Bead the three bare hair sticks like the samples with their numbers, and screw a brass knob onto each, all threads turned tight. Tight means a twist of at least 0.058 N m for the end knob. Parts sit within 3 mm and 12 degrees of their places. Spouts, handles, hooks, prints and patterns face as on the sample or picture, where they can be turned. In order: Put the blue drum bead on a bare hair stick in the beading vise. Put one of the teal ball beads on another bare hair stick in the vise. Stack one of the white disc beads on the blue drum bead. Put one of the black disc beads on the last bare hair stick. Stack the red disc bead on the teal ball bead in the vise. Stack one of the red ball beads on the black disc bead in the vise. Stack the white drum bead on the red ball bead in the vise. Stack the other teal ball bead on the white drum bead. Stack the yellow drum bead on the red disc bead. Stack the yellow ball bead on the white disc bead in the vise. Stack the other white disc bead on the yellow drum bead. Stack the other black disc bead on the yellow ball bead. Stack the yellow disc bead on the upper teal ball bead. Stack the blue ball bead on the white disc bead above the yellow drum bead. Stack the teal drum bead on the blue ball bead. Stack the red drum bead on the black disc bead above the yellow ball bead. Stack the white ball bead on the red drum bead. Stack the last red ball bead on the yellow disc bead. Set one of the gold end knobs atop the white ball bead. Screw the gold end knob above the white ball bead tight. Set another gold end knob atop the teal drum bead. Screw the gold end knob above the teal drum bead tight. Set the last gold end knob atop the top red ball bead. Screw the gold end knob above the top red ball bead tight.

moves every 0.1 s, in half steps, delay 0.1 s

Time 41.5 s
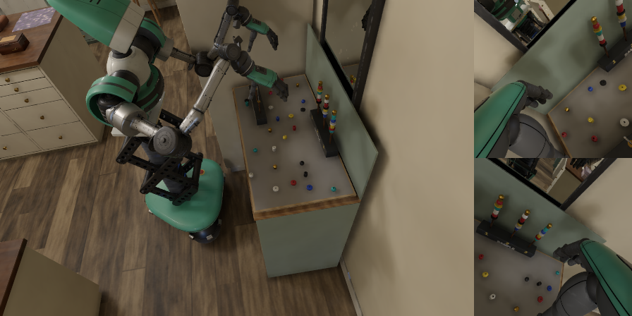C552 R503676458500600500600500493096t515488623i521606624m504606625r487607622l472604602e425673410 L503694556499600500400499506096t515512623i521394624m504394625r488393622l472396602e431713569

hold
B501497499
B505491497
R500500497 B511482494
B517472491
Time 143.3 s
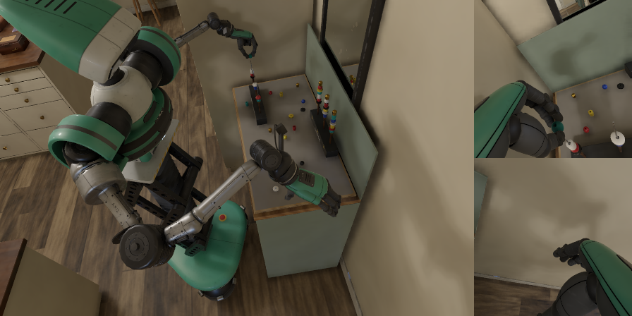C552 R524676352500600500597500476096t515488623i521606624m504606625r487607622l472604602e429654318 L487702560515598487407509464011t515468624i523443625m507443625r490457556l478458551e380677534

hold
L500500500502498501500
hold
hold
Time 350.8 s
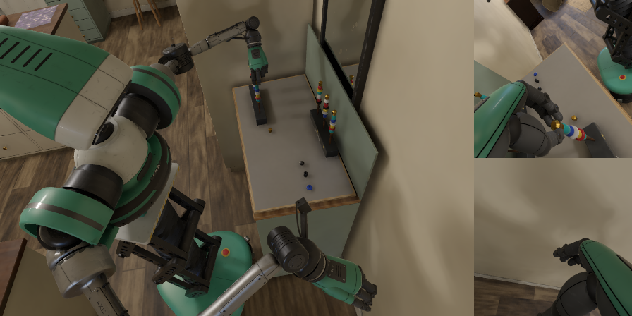C552 R531676299500600500597500476096t515488623i521606624m504606625r487607622l472604602e435654265 L492706517499600500500500600009t515465624i523442625m506441625r490458557l479459552e427654499

L500498500
hold
Lt498486495r500499500
Lt498491497i499504499m500504498
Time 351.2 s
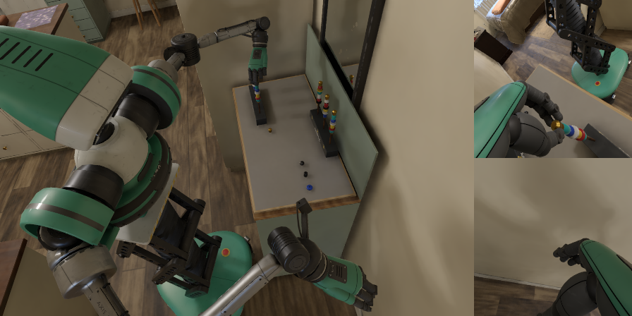C552 R531676299500600500597500476096t515488623i521606624m504606625r487607622l472604602e435654265 L492706517499600500527500596009t516465624i524442625m506441625r490458556l478458551e434648498

hold
L500498497
L500496497
hold
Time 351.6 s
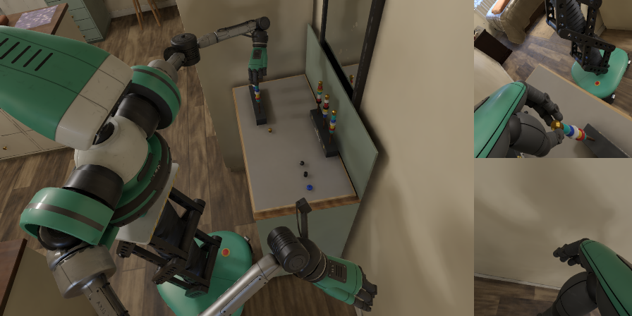C552 R531676299500600500597500476096t515488623i521606624m504606625r487607622l472604602e435654265 L492706517499600500527500596009t515465624i523442625m506440625r490457556l478458551e434648498

hold
Lt499495498i500502499m500502499
L500498497500490500500t500501500i500501500m500501500e493500502
L501498496500452500500i500499500m500499500e462532503
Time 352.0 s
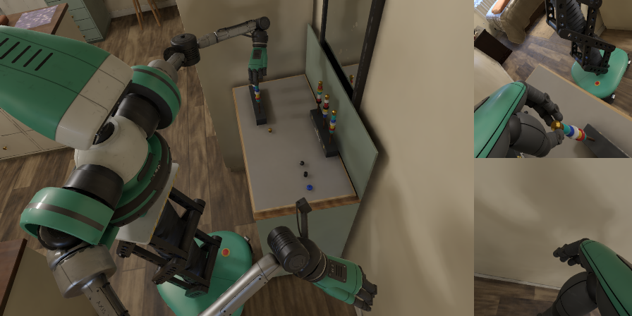C552 R531676299500600500597500476096t515488623i521606624m504606625r487607622l472604602e435654265 L492706517499600500526500596010t514466624i524442625m506440625r490457556l478458551e433648498

L500500497500412500500t500501500i500498500m500498500
L497500500500392500500t500501500i500497500m500497500
L494498501500388500500t500501500i500497500m500497500e400572484
L496498499500388500500
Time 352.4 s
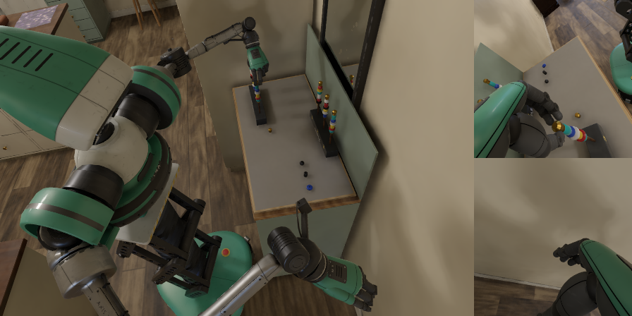C552 R531676299500600500597500476096t515488623i521606624m504606625r487607622l472604602e435654265 L492706516499600500464500593015t514469624i524439625m506438625r490457556l478458551e421659498

L498500499501388498500i500498500r500501501l500500501
L500500497501388498500r500502503l500502504e411542464
L500500497500386500500t501501500r500503504l500501503
L500500497500388500500r500501506l501502505
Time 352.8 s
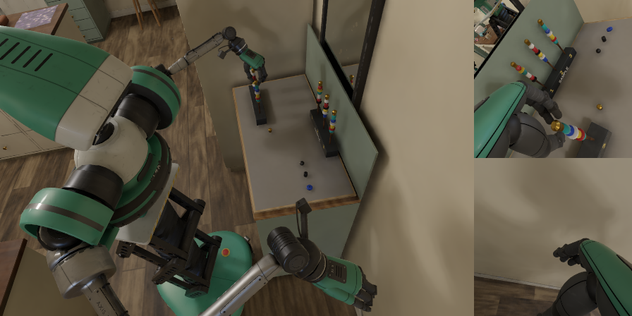C552 R531676299500600500597500476096t515488623i521606624m504606625r487607622l472604602e435654265 L492706516499600500407499537018t514469624i524437625m506437625r490459558l478460553e401671491

L500500497500388500500r500501504l500500503
L501500496500388500500l500500503
L503502497500388500500r500500502l500500502
L504502498500388500500r500500502
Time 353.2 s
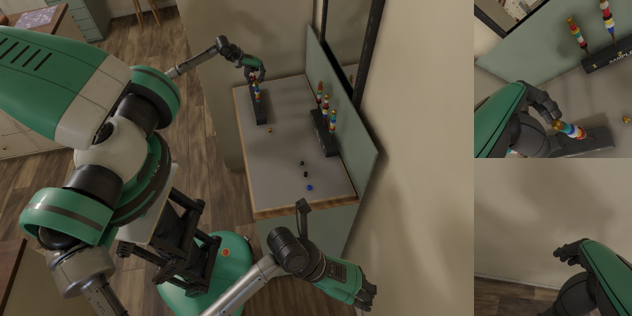C552 R531676299500600500597500476096t515488623i521606624m504606625r487607622l472604602e435654265 L492706516499600500410499457019t515470624i524437625m506437625r490460563l478460557e390675486

L504500498500388500500r500500502
L503500500502386501500r500500502l501500501
L503500500500394503500e583500521
L500500500500432503500
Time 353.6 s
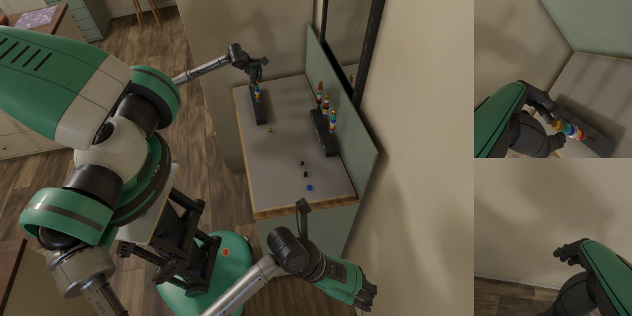C552 R531676299500600500597500476096t515488623i521606624m504606625r487607622l472604602e435654265 L492706516500600500470500405019t515470624i524437625m506437625r490460565l479460559e400678486

L500500500500474503500l500501501
hold
hold
hold
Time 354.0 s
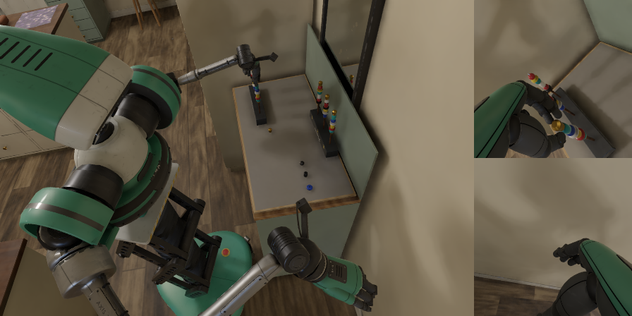C552 R531676299500600500597500476096t515488623i521606624m504606625r487607622l472604602e435654265 L492706516500600500490500400019t515470624i524437625m506437625r490460566l479461560e407678488

L500500500
L500502500
L500502500
hold
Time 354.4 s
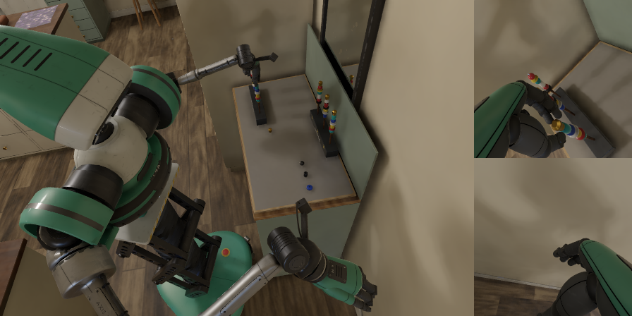C552 R531676299500600500597500476096t515488623i521606624m504606625r487607622l472604602e435654265 L492706516499600500490500400019t515470624i524437625m506437625r490460566l479461560e407678488

hold
Lt500497500i500503500m500503500
L500500500500502500500t500495500i500505500m500505500
L500500500500504500500t500495500i500505500
L500500500500512500500t500495500i500501500m501500500
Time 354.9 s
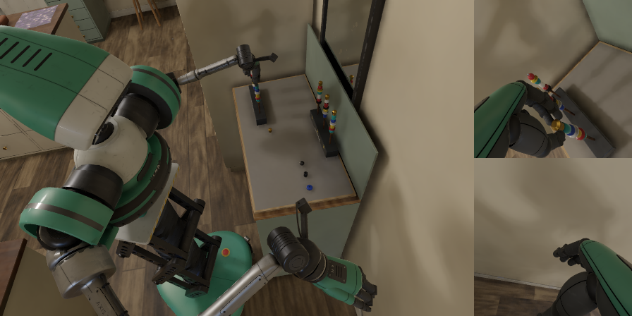C552 R531676299500600500597500476096t515488623i521606624m504606625r487607622l472604602e435654265 L492706516499600500489500401013t515467625i524439626m506439626r490460566l479461560e407678488

L498500499500548500500t500499500i500502500m500501500
L498500499500588500500t500494498i499504499m500504499r500500499l500500499e430496488
L497500500500608500500t501489496i499507498m500507497r500500497l501500497
L497500500498612499500t501486495i498508497m500508496
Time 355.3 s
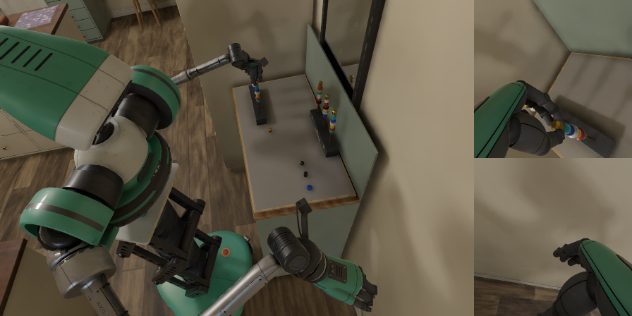C552 R531676299500600500597500476096t515488623i521606624m504606625r487607622l472604602e435654265 L492706516498600500448499415010t515465624i524440626m506440626r490460565l479461559e399678487

L497500500498612499500r500500497l501499497
L499500502500612497500t501488496r500500497l501499497
L499500502500612497500r500500497
L499498502498612499500r500500497l500500498e541492520
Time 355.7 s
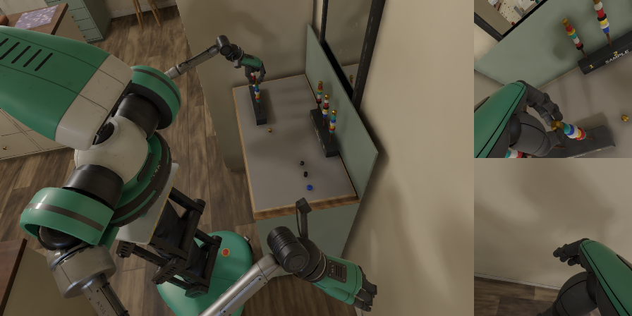C552 R531676299500600500597500476096t515488623i521606624m504606625r487607622l472604602e435654265 L492706516499600500402499480009t516464624i524441625m506440625r490460561l479460555e391674486

L500498503500612500500r500500497l500500498
L502500501498612499500
L500498500498612499500t500488496r500499498l500499498
L500498500500612500500
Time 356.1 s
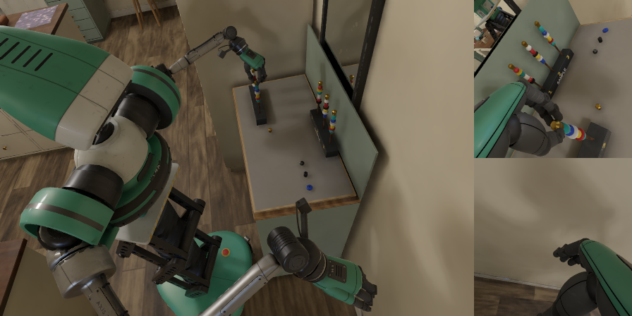C552 R531676299500600500597500476096t515488623i521606624m504606625r487607622l472604602e435654265 L492706517499600500419499558009t516464624i523441625m506440625r491460558l479460553e402671492

L503498500500612500500e596432531
L503500500500612500500r499499499l500499499
L501500498500612500500
L501498498500606500500
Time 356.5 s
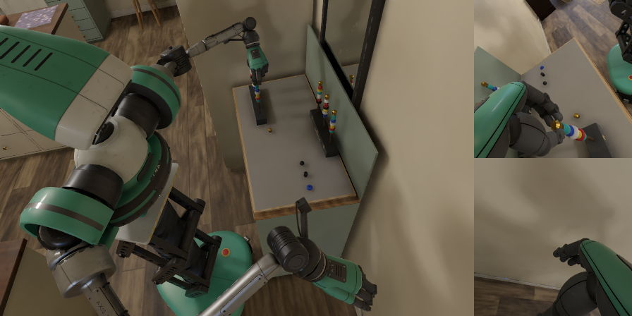C552 R531676299500600500597500476096t515488623i521606624m504606625r487607622l472604602e435654265 L492706517499600500488500599009t516465624i523442625m506441625r490459557l479459552e422658498

L500498500500566500500t500486495i499505498m500505498r500499499
L500498500500524500500
hold
hold
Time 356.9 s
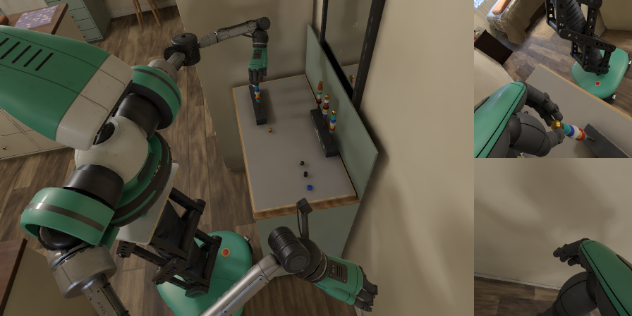C552 R531676299500600500597500476096t515488623i521606624m504606625r487607622l472604602e435654265 L492706517499600499527501596009t516465624i523441625m506441625r490458556l478459551e434648498

Lt500490497i499505498m500505498r500499500
L500498497502490501500t500497499i500502499m500502499e489502501
L500500497502452501500t500501500i500499500m500499500r500501500
L500500497501412498500t500501500i500498500r500501500
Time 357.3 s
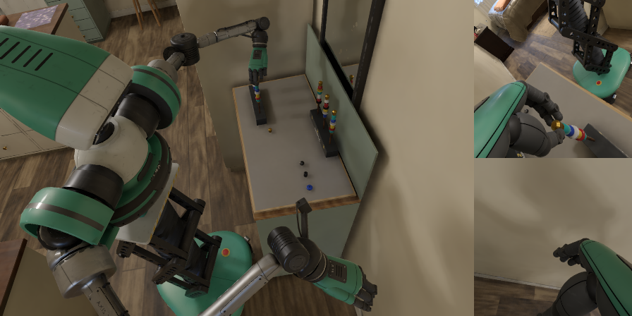C552 R531676299500600500597500476096t515488623i521606624m504606625r487607622l472604602e435654265 L493706517499600500521500598010t516466624i524441625m506441625r490457556l478459551e433648499

L497500500501392498500t500501500i500497500m500498500e404580492
L494500501500386500500t500501500i500497500m500497500
L496498499500386500500e399562475
L498498499500388500500
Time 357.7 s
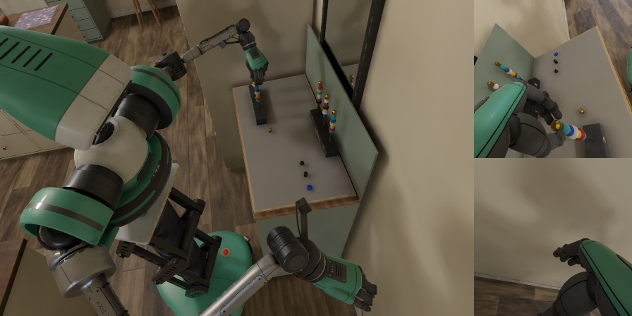C552 R531676299500600500597500476096t515488623i521606624m504606625r487607622l472604602e435654265 L492706517499600500446499584015t516468624i524438625m506438625r490458556l478459551e416663497

L500498497501388498500t500501500m500499500r500501502l500501501
L500500497501388498500t500501500r500500504l500501503e418532465
L500500497498388499500r500501503l500501503
L500500497498388499500t500501500i500499500r500501506l501501506e462540461
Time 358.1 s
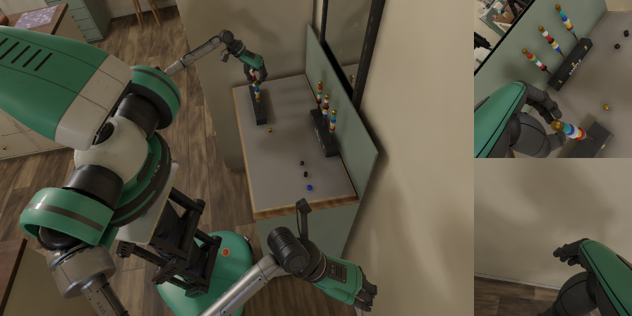C552 R531676299500600500597500476096t515488623i521606624m504606625r487607622l472604602e435654265 L492706517498600501401498517017t516469624i524437625m506437625r490459559l478460553e397672490

L501500496500388500500
L503500497500388500500r500500504
L504500498500388500500r500500502l500500502
L503502500500386500500r500500502
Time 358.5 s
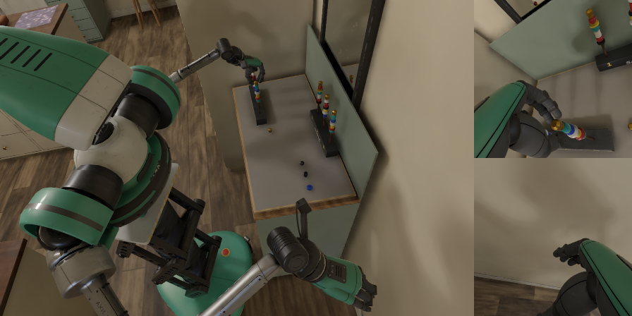C552 R531676299500600500597500476096t515488623i521606624m504606625r487607622l472604602e435654265 L492706516499600500420499439019t515470624i524436625m506436625r490460564l479461558e392678484

L503500500502386501500e569504520
L503500500500394503500
L500500500500432503500
L500500500500474503500e524492509
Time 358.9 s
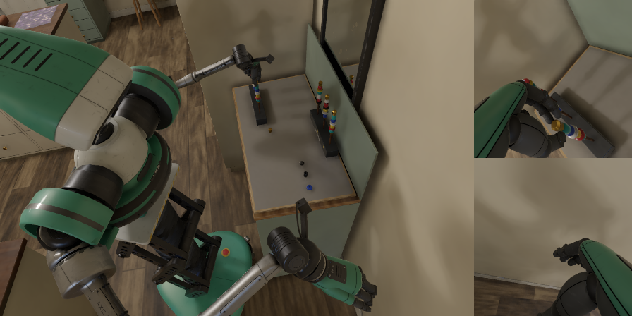C552 R531676299500600500597500476096t515488623i521606624m504606625r487607622l472604602e435654265 L493706516501600500485500401019t515470624i524436625m506436625r490460566l479461559e404681486

hold
hold
hold
hold
